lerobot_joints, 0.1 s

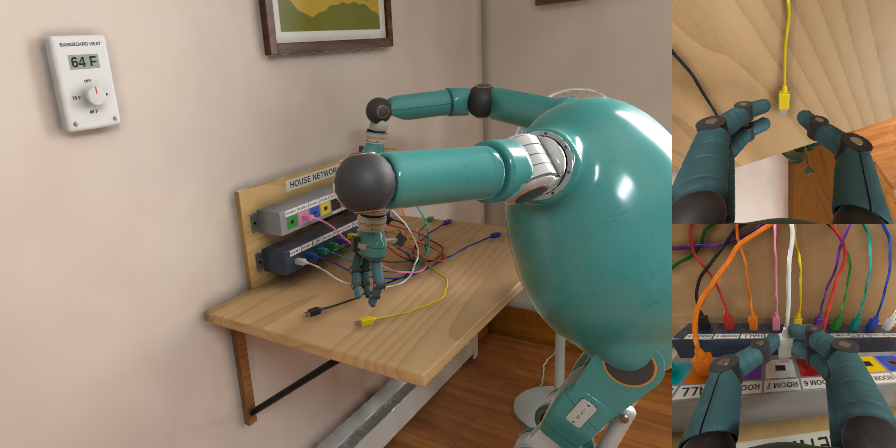R joints 112 47 -80 75 100 -79 -45, 607 -84 176, 13 13 -98, -12 99 12, 8, tips 0 -12 145, 12 12 147, -12 14 147. L joints 74 92 -64 137 79 -79 34, 361 307 66, 9 9 -99, -85 53 -3, 29, tips 0 24 145, 12 -23 147, -12 -23 147. Torso joints 437. Base. Camera -298 1232 553, 59 -76 -27, -80 -60 -9
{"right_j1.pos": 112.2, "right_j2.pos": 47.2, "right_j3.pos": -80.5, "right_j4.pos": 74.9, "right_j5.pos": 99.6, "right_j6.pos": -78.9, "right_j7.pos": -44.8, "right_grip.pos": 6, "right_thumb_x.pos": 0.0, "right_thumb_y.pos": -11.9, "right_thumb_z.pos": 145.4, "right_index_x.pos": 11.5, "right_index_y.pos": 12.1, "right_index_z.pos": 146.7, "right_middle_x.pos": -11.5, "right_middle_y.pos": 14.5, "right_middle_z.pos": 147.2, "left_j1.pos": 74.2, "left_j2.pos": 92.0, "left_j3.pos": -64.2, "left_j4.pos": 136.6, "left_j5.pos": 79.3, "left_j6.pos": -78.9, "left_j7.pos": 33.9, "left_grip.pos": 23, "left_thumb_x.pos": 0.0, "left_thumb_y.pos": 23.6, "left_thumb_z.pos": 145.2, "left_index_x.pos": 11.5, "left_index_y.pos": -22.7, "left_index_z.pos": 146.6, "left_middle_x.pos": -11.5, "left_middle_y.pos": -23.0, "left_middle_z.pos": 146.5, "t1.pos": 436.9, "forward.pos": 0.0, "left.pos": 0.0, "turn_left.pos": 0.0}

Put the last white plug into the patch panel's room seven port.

{"right_j1.pos": 112.2, "right_j2.pos": 46.9, "right_j3.pos": -80.4, "right_j4.pos": 73.8, "right_j5.pos": 99.9, "right_j6.pos": -79.2, "right_j7.pos": -45.5, "right_grip.pos": 0, "right_thumb_x.pos": 0.0, "right_thumb_y.pos": 5.3, "right_thumb_z.pos": 137.7, "right_index_x.pos": 11.5, "right_index_y.pos": -0.5, "right_index_z.pos": 141.7, "right_middle_x.pos": -11.5, "right_middle_y.pos": -0.5, "right_middle_z.pos": 141.5, "left_j1.pos": 74.1, "left_j2.pos": 92.0, "left_j3.pos": -64.2, "left_j4.pos": 136.6, "left_j5.pos": 79.3, "left_j6.pos": -78.9, "left_j7.pos": 33.9, "left_grip.pos": 23, "left_thumb_x.pos": 0.0, "left_thumb_y.pos": 23.7, "left_thumb_z.pos": 145.1, "left_index_x.pos": 11.5, "left_index_y.pos": -22.8, "left_index_z.pos": 146.6, "left_middle_x.pos": -11.5, "left_middle_y.pos": -22.7, "left_middle_z.pos": 146.5, "t1.pos": 436.8, "forward.pos": -0.1, "left.pos": -0.1, "turn_left.pos": 0.0}
